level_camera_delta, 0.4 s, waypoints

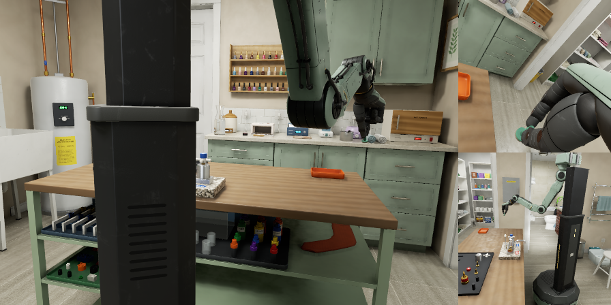R 484 93 1042, 15 98 14, 71 -21 67, 0, tips 20 44 149, 22 67 150, 8 54 76, -13 51 68. Base. Camera 1143, 0 17 99, 100 -2 0

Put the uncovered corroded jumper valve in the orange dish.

R455505643508477493500t502510497i502489497m500499500r500499501 B500500500
